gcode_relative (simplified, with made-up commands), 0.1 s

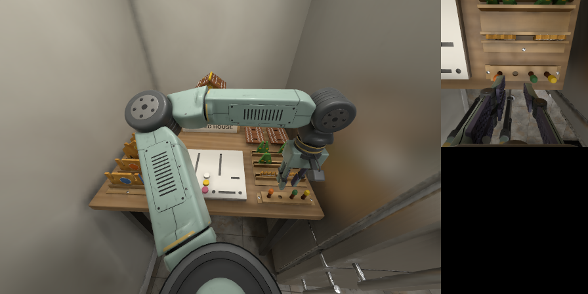R 502 -211 112, 0 1 -100, -4 -100 -1, 30. Base. Head 0 43. Camera 239 0 504, 73 0 -68, 0 -100 0

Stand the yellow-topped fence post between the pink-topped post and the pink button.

G91 G1 X-1.6 Y-20.2 Z-2.1
